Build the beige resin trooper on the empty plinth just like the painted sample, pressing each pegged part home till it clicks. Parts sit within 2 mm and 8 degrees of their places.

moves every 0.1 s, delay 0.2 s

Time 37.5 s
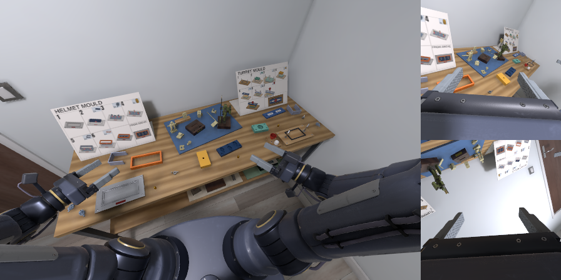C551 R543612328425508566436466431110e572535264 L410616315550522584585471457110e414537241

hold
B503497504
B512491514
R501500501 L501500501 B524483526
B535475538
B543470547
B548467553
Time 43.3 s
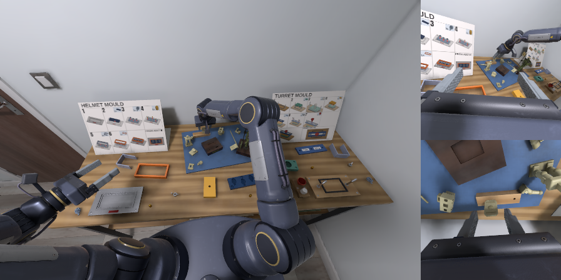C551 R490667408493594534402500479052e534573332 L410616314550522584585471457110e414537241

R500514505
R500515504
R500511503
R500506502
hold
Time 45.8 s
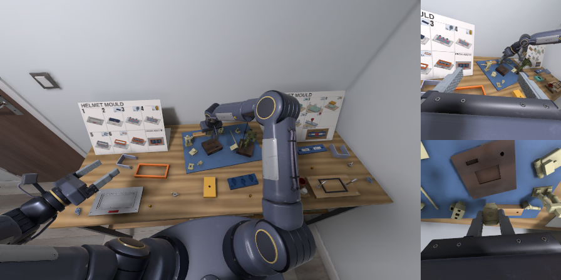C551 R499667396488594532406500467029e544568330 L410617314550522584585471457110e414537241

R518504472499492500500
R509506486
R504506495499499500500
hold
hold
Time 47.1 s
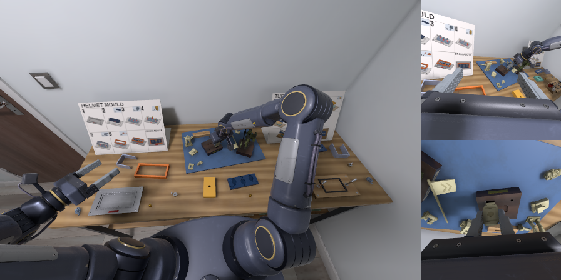C551 R508669381484594529412499453029e557560323 L410617314550522584585471457110e414537241

R500504500501500501500
R500504500
R501503499500500500500
R501502499
hold
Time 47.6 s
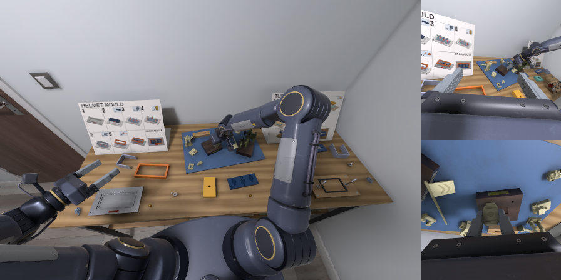C551 R508671381483594530412499453029e556560323 L410617314550522584585471457110e414537241

hold
hold
R501501499
R501503498
R501505498499500500500
R501506498
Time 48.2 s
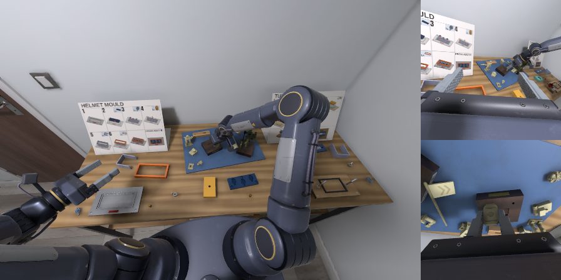C551 R509672381484594529412499453029e556561324 L410617314550522584585471457110e414537241

R501507498
R501508498
R501509498
hold
R502508498498500499500
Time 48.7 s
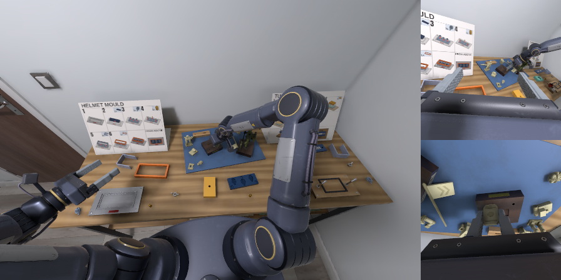C551 R509673382484594530412499453029e556561325 L410617315550522584585471457110e414537242

hold
hold
R502506498499500500500
R501503498
R501501499499500500500
R501498499500500501500
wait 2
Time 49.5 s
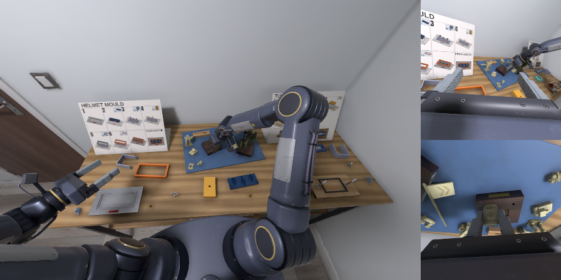C551 R509672381484594529412499453029e556561324 L410617315550522584585471457110e414537241

R500498499500500500514
hold
hold
hold
hold
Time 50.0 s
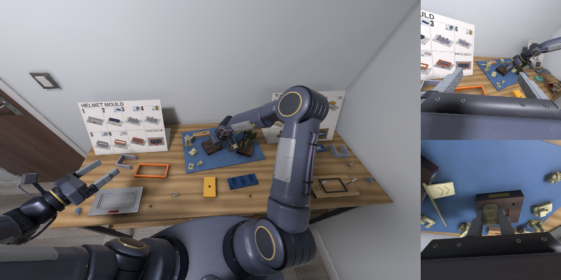C551 R509672381484594529412499453029e556561324 L410616314550522584585471457110e414537241

hold
hold
R501497498
R501493498
R502485497e502491491
R501476496501500500509
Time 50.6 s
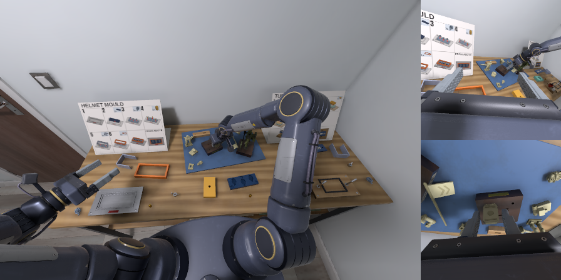C551 R509671381483594529412499453043e556561324 L410617314550522584585471457110e414537241

R498464497502501501500
R493456499502502501500
R488452500503503501500
R480452501503504501500
R469464502503504501500
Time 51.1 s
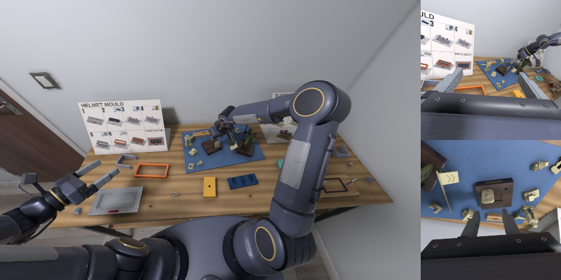C551 R507654380483593532411499455048e559553316 L410616314550522584585471457110e414537241

R459477504504504501500
R450490505504503501500
R445498505504503502500
R449511503504504502500
R458522503505504502500e455511508
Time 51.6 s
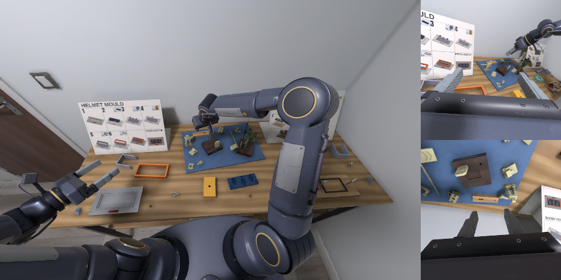C551 R486640382483590539408500461052e549549313 L410616315550522584586471457110e414537241

R469533503504503501500
R480539504504503501500
R489536505
R494527505502501501500
R498515504
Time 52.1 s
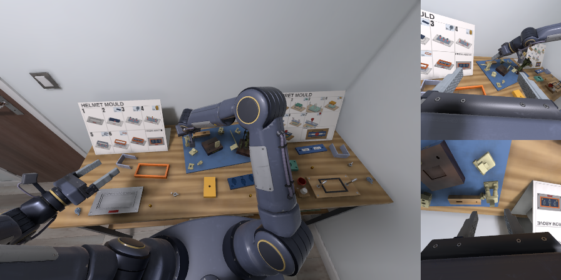C551 R468656385485587546406501467052e528556318 L410616314550522584586471457110e414537241

R500507502
hold
hold
hold
R501502501500499501500
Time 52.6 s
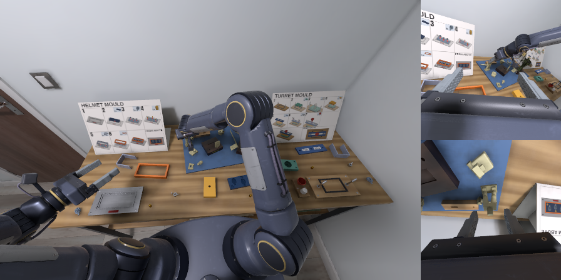C551 R466662387484587547405500468052e522561320 L410616314550522584585471457110e414537241

R501506503
R500511506
R499514508500499500500
R499513507
R499508505
hold
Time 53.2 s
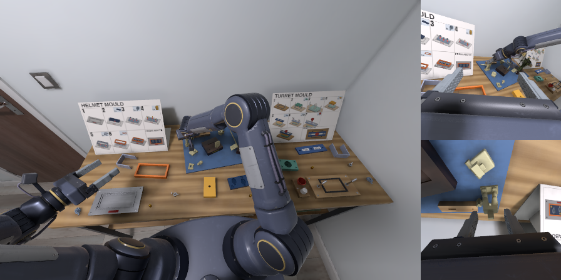C551 R466666389483587547406500467052e522564323 L410616314550522584585471457110e414537241

R501500500
R502499499500500500460
R502500499500500500460
R501499499500500500460
hold
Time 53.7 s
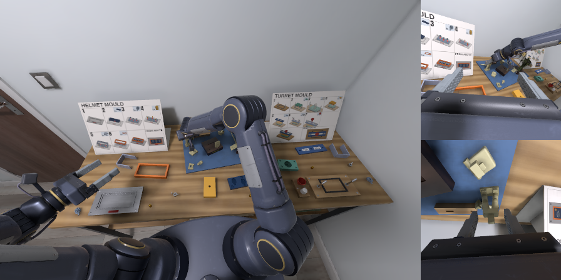C551 R466669391483587547406500466052e521566324 L410616314550522584585471457110e414537241

hold
R501499500
hold
hold
R501500499500500501462
hold
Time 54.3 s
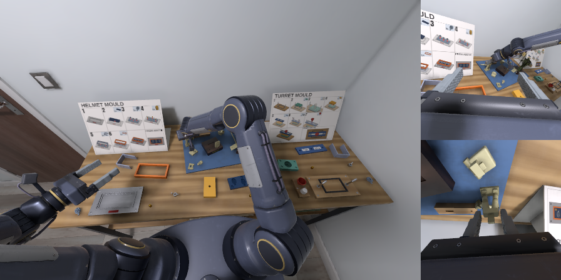C551 R466669391483587547406500466031e521567325 L410616314550522584585471457110e414537241

R501500499500500500500
hold
hold
hold
hold
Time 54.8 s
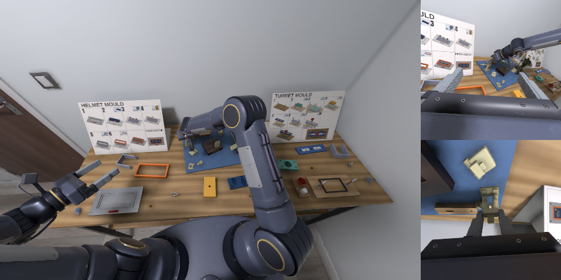C551 R466669391483587547406500466029e521566325 L410616314550522584585471457110e414537241

hold
R501497499
R502493499
R505484499
R510477498500498500500
R520474496500496500500
R532477495500495500500
R545484494500494500500e540481491
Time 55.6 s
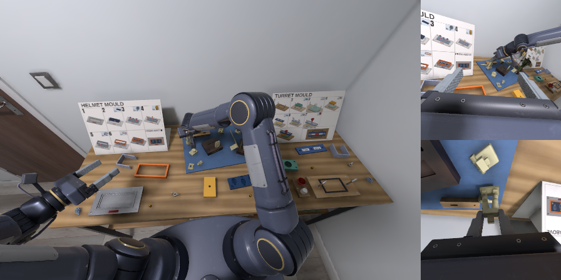C551 R468662390482587546407500464029e525563323 L410616314550522584585471457110e414537241

R553492493500494500500
R552499492500494500500
R546503492500495500500
R535507494500496500500
R523508496
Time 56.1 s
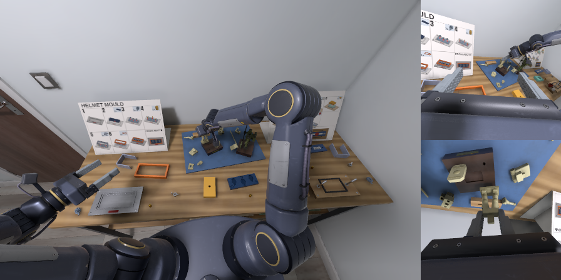C551 R492657387477587545411500455029e546555319 L410616314550522584585471457110e414537241

R510507498500499500500
R503505499
hold
hold
hold
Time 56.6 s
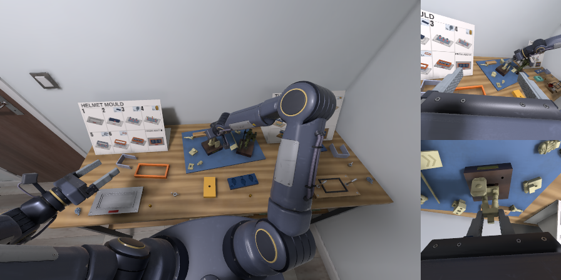C551 R501660386476587544412500452029e553555319 L410616314550522584585471457110e414537241

R501500499
R501501499
R501502499
R500503500
R500504500
R501504499
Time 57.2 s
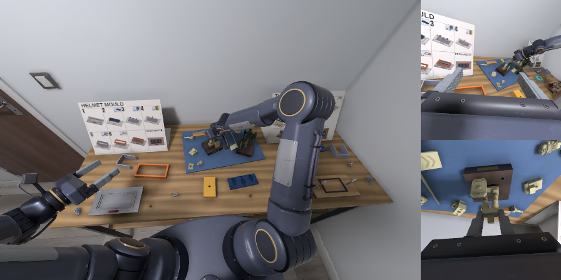C551 R501661386476587544412500452029e553555319 L410616314550522584585471457110e414537241

R501503499
hold
hold
R501500499
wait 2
R501501499
R501503499
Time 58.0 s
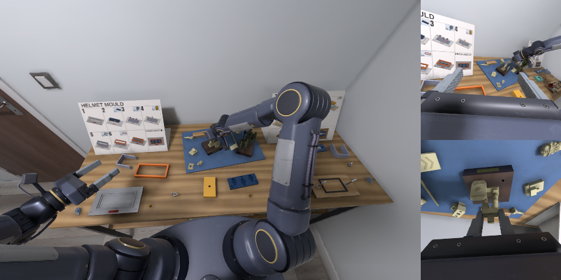C551 R501663386476586544412500452029e552556320 L410616314550522584585471457110e414537241

R501505499499500499500
R502508499
R502509498
R503510498498500500500
R503510499498500499500
hold
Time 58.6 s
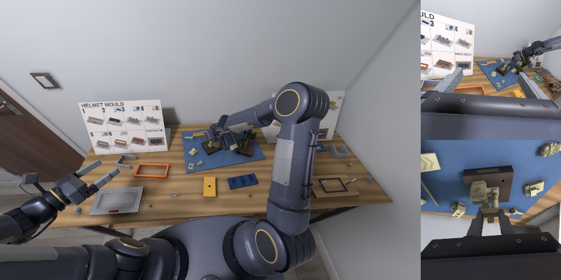C551 R500663386476587544412500452029e551556320 L410617315550522584585471457110e414537242

hold
R502507499499500500500
R502504499
R501501499500500500500
R501498499
R501498499500500501500
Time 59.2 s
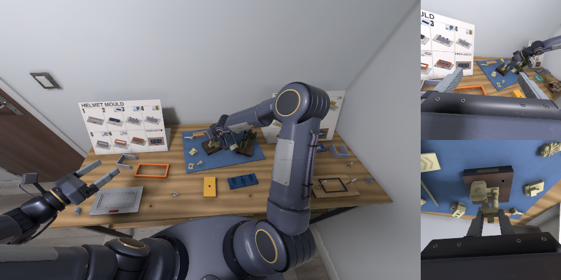C551 R501663386476587544412500452029e552556320 L410617315550522584585471457110e414537241

hold
hold
hold
R500498499500500500514
hold
hold
